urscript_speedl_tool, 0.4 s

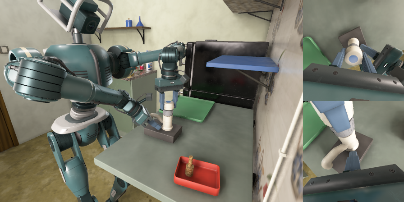R 30 359 617, 72 68 17, 23 -1 -97, 0. L 74 264 630, 1 100 -1, -93 1 -38, 47. Base. Camera 1308, 0 36 93, 100 0 0

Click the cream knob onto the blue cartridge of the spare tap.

speedl(in_tool([0.013, 0.001, -0.011, 0.00, 0.00, 0.00]), a=5) # right
rq_move(254) # right
speedl(in_tool([0.002, -0.001, 0.002, 0.00, -0.01, 0.02]), a=5) # left
rq_move(57) # left
set_base([0.000, 0.000, 0.000])
